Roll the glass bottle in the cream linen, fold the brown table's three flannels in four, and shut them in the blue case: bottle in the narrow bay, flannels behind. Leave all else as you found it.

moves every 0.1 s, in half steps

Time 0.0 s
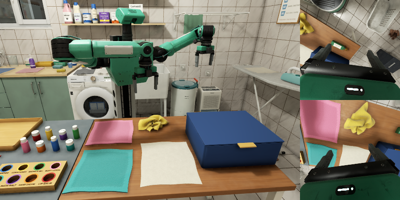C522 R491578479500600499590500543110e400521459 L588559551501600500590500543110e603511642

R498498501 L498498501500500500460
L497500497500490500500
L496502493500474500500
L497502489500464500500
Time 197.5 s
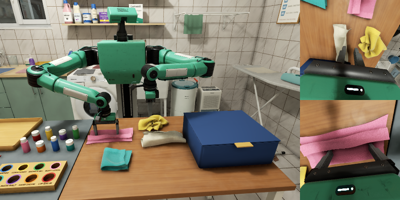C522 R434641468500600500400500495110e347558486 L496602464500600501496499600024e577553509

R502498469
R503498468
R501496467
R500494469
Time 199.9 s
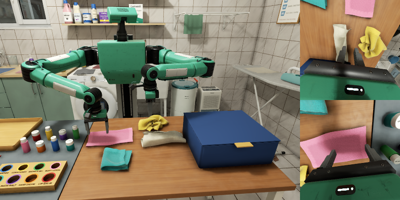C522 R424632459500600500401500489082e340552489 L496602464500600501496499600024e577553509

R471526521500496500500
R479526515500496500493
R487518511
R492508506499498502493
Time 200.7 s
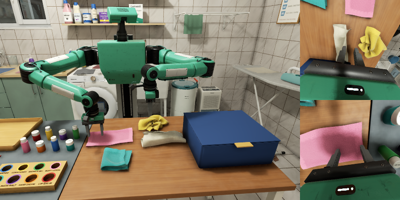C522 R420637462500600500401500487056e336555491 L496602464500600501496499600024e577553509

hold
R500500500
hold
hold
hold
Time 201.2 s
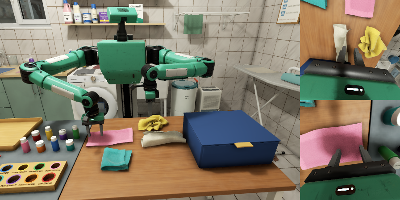C522 R420637461500600500401500486056e337555491 L496602464500600501496499600024e577553509

R499504504
R498516506
R500524508
R500526508
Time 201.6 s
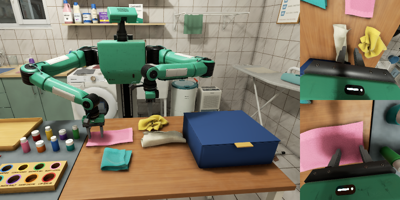C522 R420641462500600500401500486056e337557491 L496602464500600501496499600024e577553509

R500520506
R499512504
hold
R499508504
R499506504
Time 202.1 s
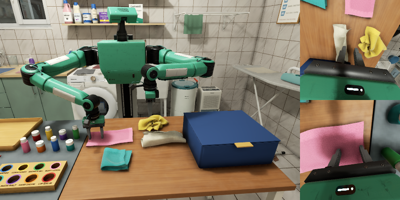C522 R420642462500600499401500487056e337558491 L496602465500600500496500600024e577553509

hold
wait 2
R499504504500500500493
hold
R499506504502500501493
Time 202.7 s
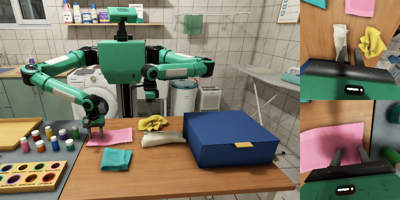C522 R420642462500600499401500487049e337558491 L496602464500600501496499600024e577553509

hold
R499504504500500500493
hold
R497504503500500500493
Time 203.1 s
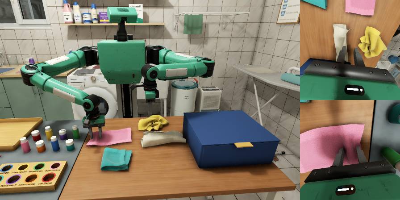C522 R420642462500600500401500487037e337558491 L496602464500600501496499600024e577553509

hold
R497506503500500500493
hold
R499504504502500501493
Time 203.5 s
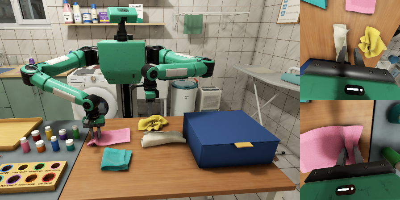C522 R420642462500600499401500487024e337558492 L496602465500600501496500600024e577553509

hold
R497506503500500500493
hold
R497504503500500500495
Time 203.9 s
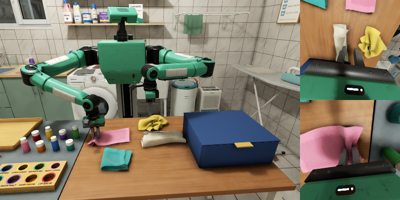C522 R420642462500600499401500487014e337558492 L496602465500600501496500600024e577553509

hold
hold
hold
R497506503501500502496
hold
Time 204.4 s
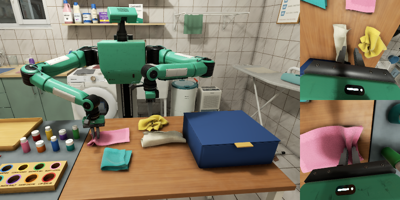C522 R420642462500600500401500486012e337558492 L496602465500600501496500600024e577553509

hold
R497504503
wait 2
R501496504
R503484503
R507474504499500502500
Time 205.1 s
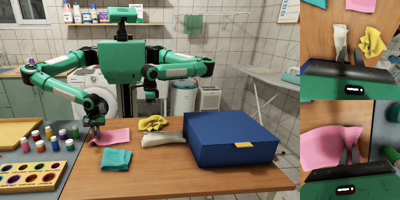C522 R420640463499600500401499487012e337557491 L496602464500600501496499600024e577553509

R513468506499500504500
R517466505500500508500
R519470505501500513500
R523472506500500515500
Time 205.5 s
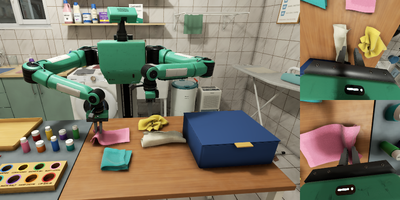C522 R424633464492600500401492487012e342553488 L496602464500600501496499600024e577553509

R525476507498500514500
R525480507498498514500
R527482507500498516500
R529486508501498519500
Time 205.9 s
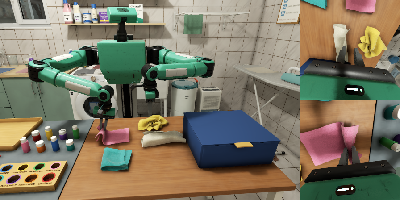C522 R431629465480598500403480486012e353550484 L496602464500600501496499600024e577553509

R531490508499498518500
R531494508499498518500
R529498508499498520500
R528502510499498518500
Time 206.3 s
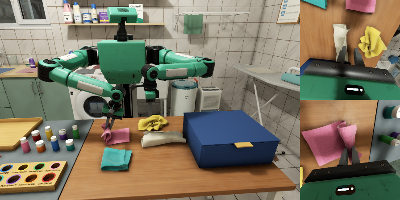C522 R438629466466594499407466484012e367549479 L496602464500600501496499600024e577553509

R531506508499498518504
R529508508499498518500
R527510507500498516500
R527514507498500514500
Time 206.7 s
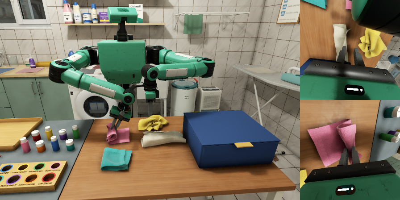C522 R444631467453589498413454483011e382550478 L496602464500600501496499600024e577553509

R525518509498500514500
R521522508499498512500
R517524507500498508500
R511520505499500504500
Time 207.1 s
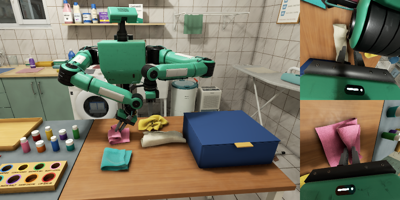C522 R449636469446584498417447483011e393554478 L496602464500600501496499600024e577553509

R505516503499500502500
R501508502
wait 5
R498498501
hold
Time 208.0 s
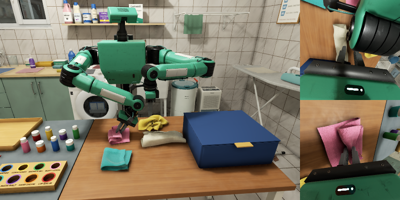C522 R450638469446584498418446483011e395556478 L496602464500600501496499600024e577553509

hold
hold
R499496502500500492519
R501494502500500484500
R506492502502500478500
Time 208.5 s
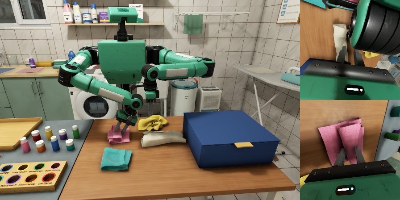C522 R450637469451587498415451482030e391555478 L496602464500600501496499600024e577553509

R510494503501500473500
R517496507501500471500
R523498506501500471500
R528498505501500471500e468506502
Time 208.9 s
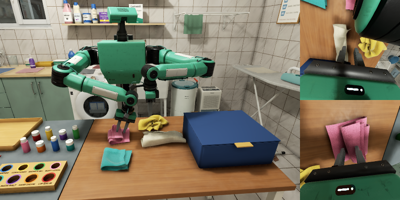C522 R454637469470595499406470482030e383556478 L496602464500600501496499600024e577553509

R531496506502500469500e470508502
R535494507502500469500
R537492508501500471500
R529488508500500477500
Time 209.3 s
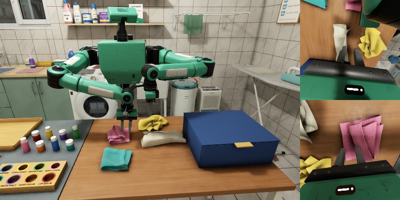C522 R462636470492600500402492481030e377558479 L496602464500600501496499600024e577553509

R519478505500500484500
R510466503501502490500
R503456503
R497456503500500500500
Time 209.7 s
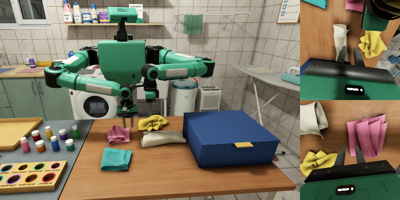C522 R465629471500600500402500482030e374556479 L496602464500600501496499600024e577553509

R493458502
R487462503
R482464506
R475464508
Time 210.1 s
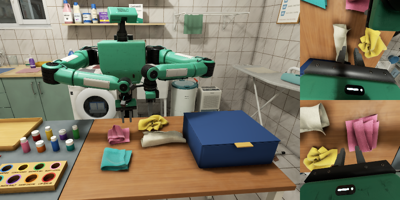C522 R463621471500600500402500482030e371552479 L496602464500600501496499600024e577553509

R471464507
R476474506
R482482506
R489490503
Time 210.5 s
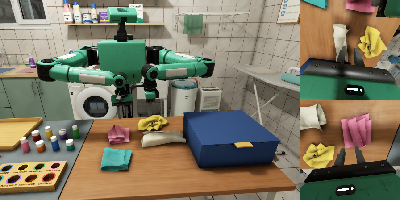C522 R458615472500600500402500482030e366548480 L496602464500600501496499600024e577553509

hold
hold
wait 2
R494498500500490500530 L502496507500490500520
R488500499500482500500 L507496512500482500500
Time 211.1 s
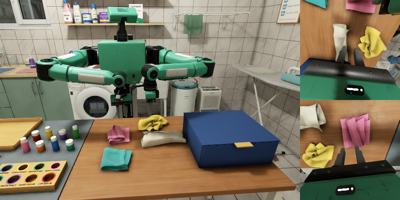C522 R457615472500600500402500479032e365548480 L496602465500600501493499600026e578553510

R484500498500474500500 L510496517500476500500
R482502497500470500500 L511494522500470500500
R481504495500468500500 L511494522500468500500
R481504495500468500500 L511496522500470500500
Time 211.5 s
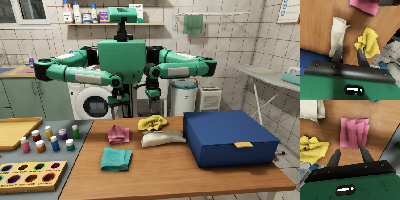C522 R453615471500600500409500458060e362548481 L499601469500600500471500596044e581554513

R480504497498468499500 L511496522501470498500
R480506497499466498500 L511494522501468498500
R481506495501466498500e484496504 L511494522498468499500
R483506495500468500500e489496503 L511496522500470500500
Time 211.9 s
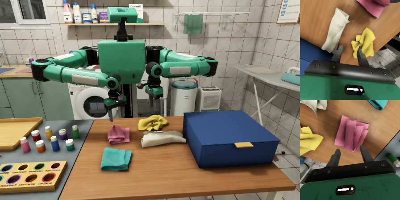C522 R450617470500600500421500439060e358548482 L501601473500600500452500588044e584554516

R485506496500468500500 L511498522500468500500
R484510498500468500500 L509498521500468500500
R482510497500468500500 L509498521501470498500
R482508497500466500500 L509498521501470498500
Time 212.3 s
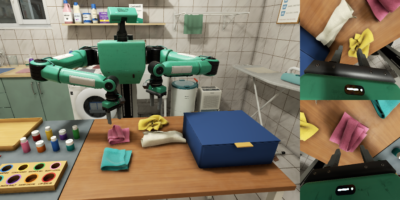C522 R446619469500600500441500419060e356549483 L504601477500600500430500571044e587554519

R484508498500466500500 L508498523500468500500
R484508498500468500500 L510498523500468500500
R484510498498468499500 L511498522500468500500
R484510498498468499500 L510498523500466500500
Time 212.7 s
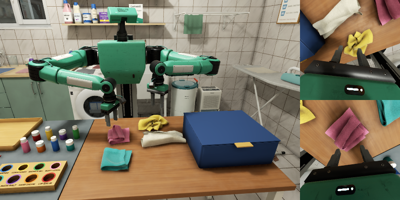C522 R443621468500600500464500407060e353550483 L507601482500600500415500552044e590554523

R486512498500468500500 L508500523501466498500
R486514498500468500500 L508500523501468498500e508494510
R484516498501468498500 L509500521500468500500
R484518498501466498500 L509500521500466500500
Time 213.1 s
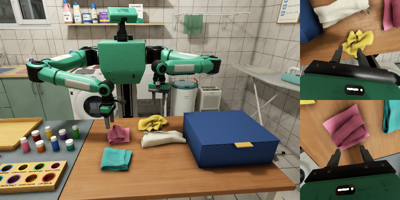C522 R440625467500600500488500401060e350551484 L509601486500600500404500528044e593553527

R488522499500466500500 L506500522500468500500
R488526499500468500500 L504502522500468500500
R490532499500472500500 L501502519502470499500
R490540499500478500500e502514501 L500502516502474499500
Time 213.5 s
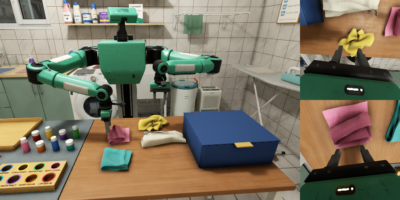C522 R437631466500600500513500401060e349554485 L510602491500600500400500504044e595554529

R492544500500488500500 L498504514500482500500
R496538499498496499500 L499506510500492500500
R499524502 L498504506
R499508502
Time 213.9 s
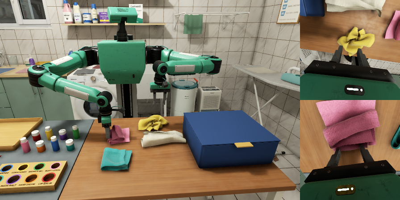C522 R436639466500600500519500402060e350558485 L510603492500600501400500495044e595554530

hold
hold
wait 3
L497496503
hold
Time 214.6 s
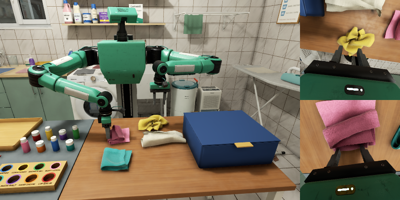C522 R436639466500600500519500402060e350558485 L510603493500600501400500496044e595554530

hold
hold
R507498504
R517498505
R525498507
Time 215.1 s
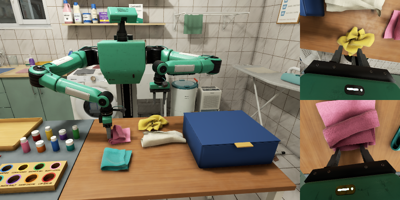C522 R438639466500600500519500402060e351558485 L510603493500600501400500496044e595554530

R529500508
R531500508
R533498509
R531498506
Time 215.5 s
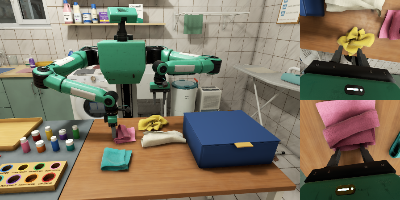C522 R445639467500600500519500402060e357559483 L510603493500600501400500496044e595554530

R531498506
R531498508
R533496509
R533496509
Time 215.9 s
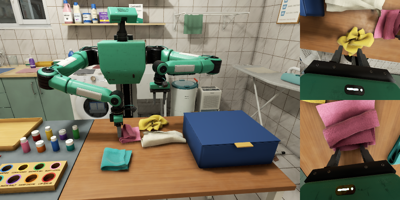C522 R453639469500600500519500402060e364560481 L510603493500600501400500496044e595554530

R531496508
R533496507
R533496507
R533496509
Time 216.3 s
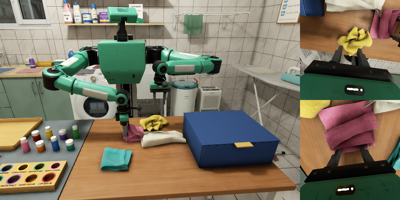C522 R460638470500600500519500402060e371560480 L510603493500600501400500496044e595554530

R529494508
R521486506
R515476506 L498498501
R509470505
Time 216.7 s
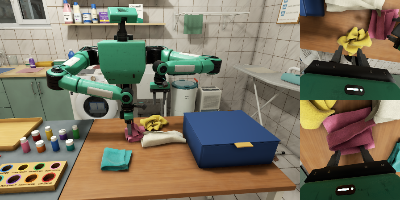C522 R466636471500600500519500402060e376559479 L510603493500600501400500496044e595554530

R503466503
R498466501
R493466502
R491468502
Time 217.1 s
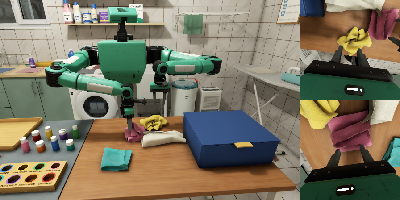C522 R466629471500600500518500402060e375556479 L510603493500600501400500496044e595554530

R487468501e490478499
R484466500
R481468501
R483474502
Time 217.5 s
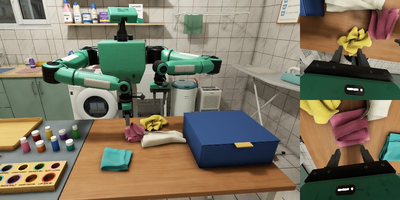C522 R463622471500600500519500402060e372551479 L510603493500600501400500496044e595554530

R485482502
hold
R496498501
hold
